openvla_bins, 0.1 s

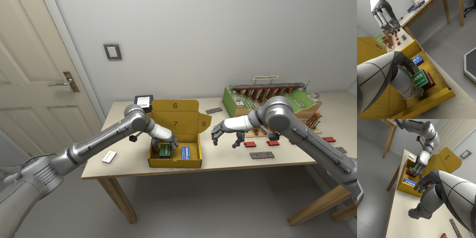R 196 103 626, -8 73 68, -96 -25 15, 59, tips 12 13 134, 25 88 136, 6 89 135, -11 89 131. L -63 149 710, 0 75 66, -100 -1 1, 45, tips 13 -19 134, 25 -80 135, 6 -80 135, -11 -81 132. Base. Camera 1479, 0 -75 -66

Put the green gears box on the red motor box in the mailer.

128 128 128 128 128 128 146 128 128 128 128 128 128 128 128 128 128 128 128 128 128 128 128 128 128 78 128 132 128 128 126 128 128 127 128 128 127 128 128 128 128
